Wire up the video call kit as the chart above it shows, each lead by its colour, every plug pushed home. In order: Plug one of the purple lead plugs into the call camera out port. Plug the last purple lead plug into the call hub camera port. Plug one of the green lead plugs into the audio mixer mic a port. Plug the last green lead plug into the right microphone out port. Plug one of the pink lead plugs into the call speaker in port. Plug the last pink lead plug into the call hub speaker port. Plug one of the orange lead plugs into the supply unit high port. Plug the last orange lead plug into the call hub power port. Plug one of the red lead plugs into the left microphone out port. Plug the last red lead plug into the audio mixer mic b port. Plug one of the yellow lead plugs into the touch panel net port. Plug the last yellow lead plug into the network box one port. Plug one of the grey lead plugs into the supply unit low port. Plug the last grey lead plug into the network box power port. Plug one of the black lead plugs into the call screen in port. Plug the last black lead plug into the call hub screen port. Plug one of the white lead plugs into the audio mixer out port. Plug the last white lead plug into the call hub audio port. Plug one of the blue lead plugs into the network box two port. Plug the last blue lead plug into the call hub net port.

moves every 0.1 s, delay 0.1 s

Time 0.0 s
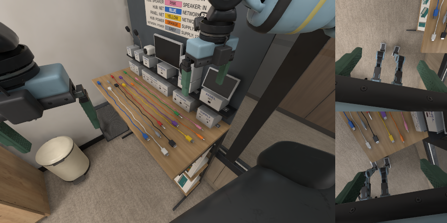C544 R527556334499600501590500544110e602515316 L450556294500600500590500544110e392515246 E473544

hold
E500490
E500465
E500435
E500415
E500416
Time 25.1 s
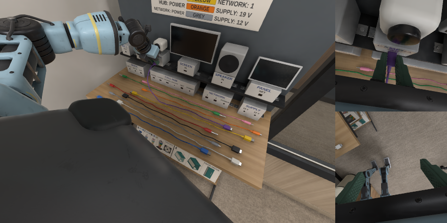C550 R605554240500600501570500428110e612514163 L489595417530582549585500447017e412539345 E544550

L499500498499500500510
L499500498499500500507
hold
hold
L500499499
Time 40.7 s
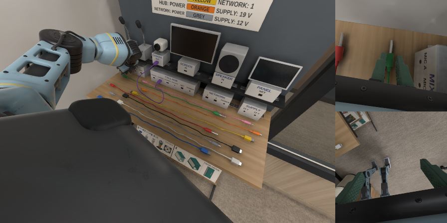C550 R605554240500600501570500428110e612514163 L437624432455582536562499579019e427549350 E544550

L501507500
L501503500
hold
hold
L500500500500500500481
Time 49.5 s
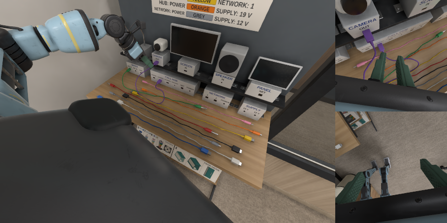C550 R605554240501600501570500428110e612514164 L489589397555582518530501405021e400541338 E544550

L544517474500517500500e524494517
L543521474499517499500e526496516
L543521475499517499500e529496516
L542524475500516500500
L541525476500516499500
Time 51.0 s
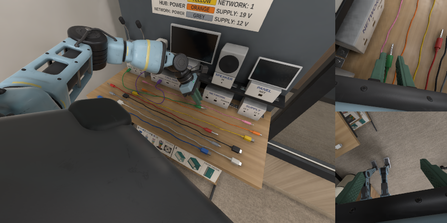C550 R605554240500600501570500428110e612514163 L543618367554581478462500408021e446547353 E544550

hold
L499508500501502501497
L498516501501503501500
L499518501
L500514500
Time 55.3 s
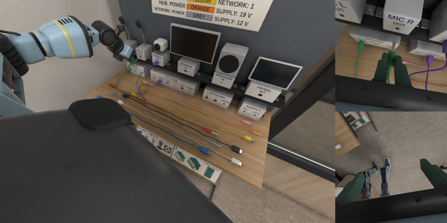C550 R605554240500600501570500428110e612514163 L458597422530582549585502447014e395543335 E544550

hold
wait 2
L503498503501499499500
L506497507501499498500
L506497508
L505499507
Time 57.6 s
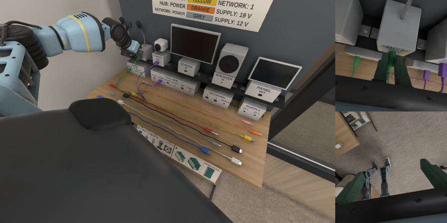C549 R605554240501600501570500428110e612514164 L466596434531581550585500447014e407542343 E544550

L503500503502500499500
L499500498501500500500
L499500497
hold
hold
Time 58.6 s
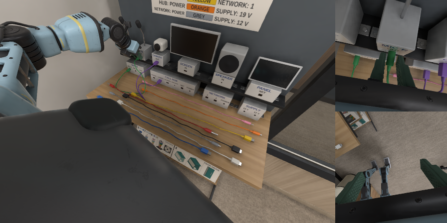C550 R605554240500600501570500428110e612514164 L465596432530581550585501448021e405542341 E544550

L499499500
L497493495501500500500
L496486487
L501482472501503500500
L509483459500506500500
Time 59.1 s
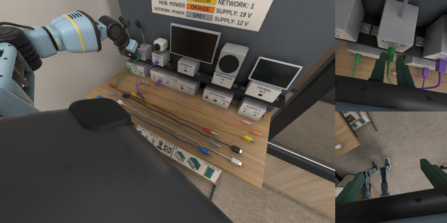C550 R605554240500600501570500428110e612514163 L464592428531580551585501447021e399542338 E544550

L519487454500508500500
L528493455499509500500
L537498459499511500500
L543501464499512500500
L546505468500512500500
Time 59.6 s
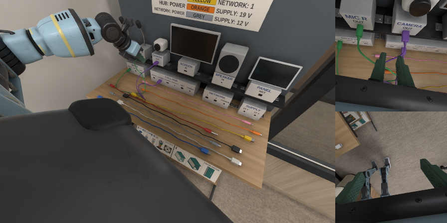C550 R605554240500600501570500428110e612514163 L480587403540580545574501432021e395543335 E544550

L547509470500511500500
L547514471499511500500e520495516
L546517473499511500506e523494517
L545519474500511500500e527496517
L545520473500511500500e528499516
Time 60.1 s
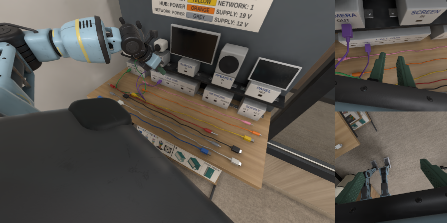C550 R605554240500600501570500428110e612514164 L502594389547581536560501420027e407541343 E544550

L545516473499511499500e531498516
L545515473499510500500
L546512473500511500500
L547511472500511500500
L547510472500511500500
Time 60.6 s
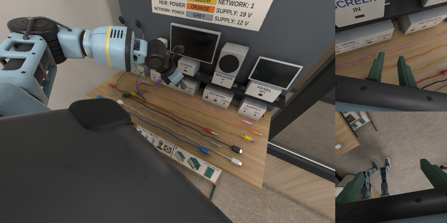C550 R605554240501600501570500428110e612514163 L529602372553581525541501409027e425540350 E544550

L548508471500511499500e541500509
L547508472500511499500e543500507
L547508472499511500500e544501505
L546509472499511500500e546504502
L548505473500511500500e546504499
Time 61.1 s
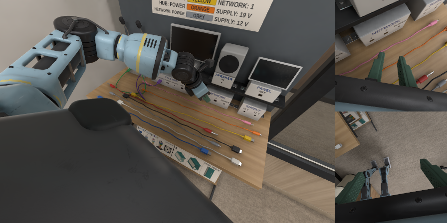C550 R605554240500600501570500428110e612513163 L552606358557581514523500403027e449541353 E544550

L548507473500511500500e546505497
L548509475500511500500e547507494
L550507480500511499500e546508491
L551507484500511499500e548510487
L548513488500510500500e546515484
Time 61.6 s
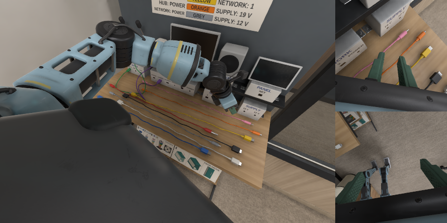C550 R605554240501600501570500428110e612514163 L578610345559581502503500400027e475545348 E544550

L544513493500508500500e543517481
L530515497500505500500e529517485
L515513500500503500500e515512491
L504509501
hold
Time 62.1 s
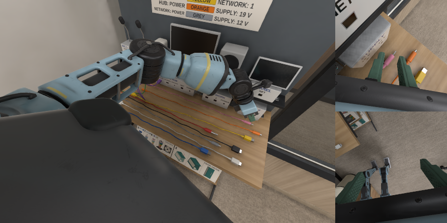C550 R605554240500600501570500428110e612513163 L594617342558581495492500400027e488552341 E544550

hold
hold
hold
hold
L499509501501501500495
L499517501
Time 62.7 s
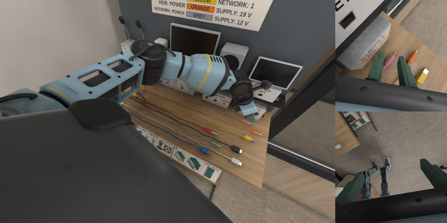C550 R605554240500600501570500428110e612514163 L594618342558581495491501400022e488553341 E544550

L499519500
L500514500
L500510500
L501507500
hold
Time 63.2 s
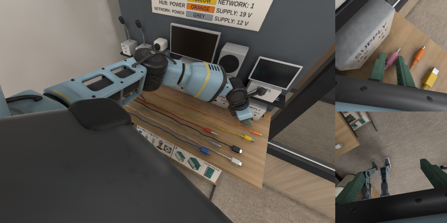C550 R605554240500600501570500428110e612514163 L594626342558581495491501400022e489557340 E544550

hold
hold
L499500500500500500478
hold
hold
hold
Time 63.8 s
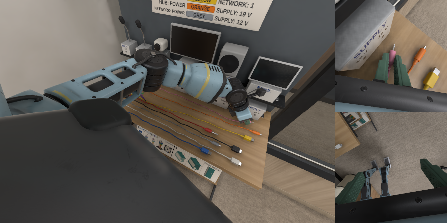C550 R605554240500600501570500428110e612514163 L594626342558581495491501400011e489558340 E544550

hold
hold
L500491499
L501479496500501500500
L502466487e499476504
L504459475500501500500e501470503
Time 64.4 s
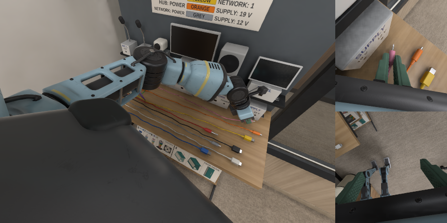C550 R605554240500600501570500428110e612513163 L594620341558581495490501400011e488552341 E544550

L504457468e503470501
L504460465500500501500e504474499
L504459466500497501500e507470496
L502460468500493501500
L500462477500488500500
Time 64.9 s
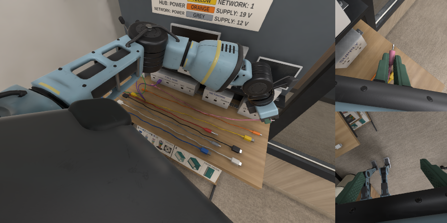C550 R605554240500600501570500428110e612514163 L596598323558581497493501400011e491536340 E544550

L496470486500484500500
L491477496500482500500
L486484504500481500500
L481491511500481500500e491486502
L477495515500482500500e489486503
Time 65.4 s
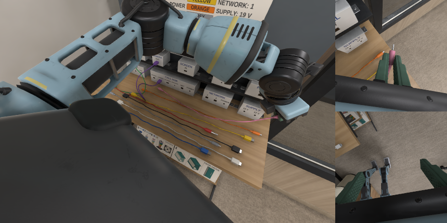C550 R605554240500600501570500428110e612514163 L591584320556581514524501403011e489526339 E544550

L473499519500482500500
L471502521500481501500
L469505525500481501500
L468506528500481500500e480500509
L467509533500482500500e478500509
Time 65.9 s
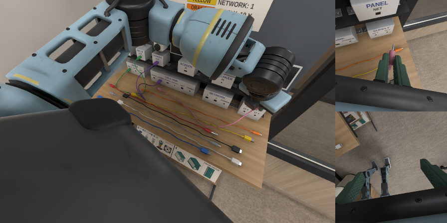C550 R605554240500600501570500428110e612514163 L576585331548582532555501416011e480524344 E544550

L468510538500482501500e477501509
L469512542500482501500e479507509
L471513544500483500500e480508508
L476516545500485500500e483510507
L483515542500487500500e489509505
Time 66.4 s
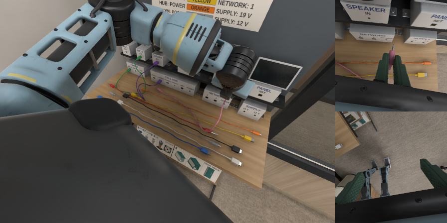C550 R605554240500600501570500428110e612514163 L560591353535582546579501439011e469527348 E544550

L493511530500492500500
L501509518
L503506508
hold
hold
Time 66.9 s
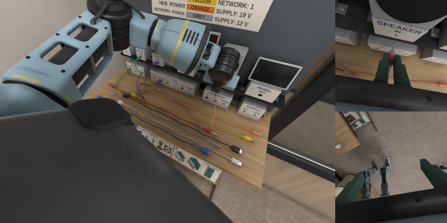C550 R605554240500600501570500428110e612514163 L558597365530582549584501446011e469530349 E544550

hold
L502497503
L504496507500499499500
L505497508
L504499507
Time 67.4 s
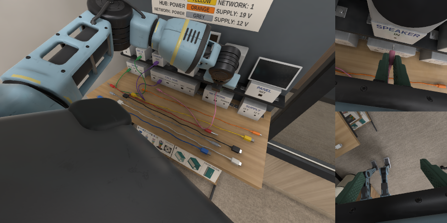C550 R605554240500600501570500428110e612514163 L559595367531582549585500447011e469530349 E544550

L504499507
L505500507
hold
hold
hold
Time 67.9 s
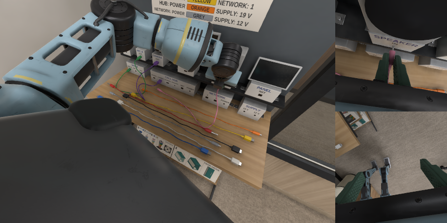C550 R605554240500600501570500428110e612514164 L561595369530582549585500447011e471531349 E544550

L503500506501500499500
L506500510502500499500
L507500513502500499500
L508500514502500498500
L507500512
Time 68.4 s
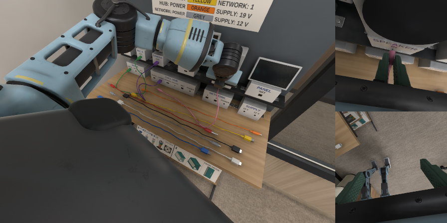C549 R605554240501600501570500428110e612514164 L563596372531581549585500447011e472532349 E544550

L506500510503500498500
hold
hold
L502499504501500499500e498497500
L499499498500500500500e497495500
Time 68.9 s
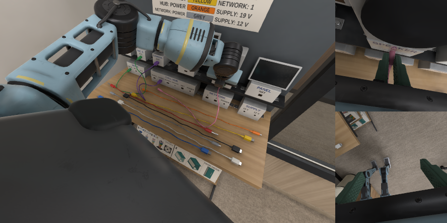C549 R605554240501600501570500428110e612514164 L563596372531581549585500447011e472531349 E544550

L498499497e497495500
hold
hold
hold
L499499497499500500510
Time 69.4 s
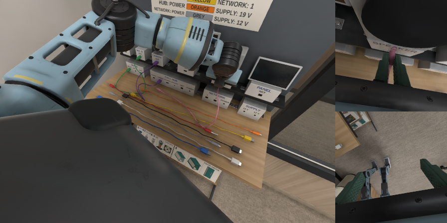C550 R605554240500600501570500428110e612514163 L562595371531581550585500447011e471530348 E544550

L499499497499500500507
hold
L499500500
L499500500
L496494495501500500500
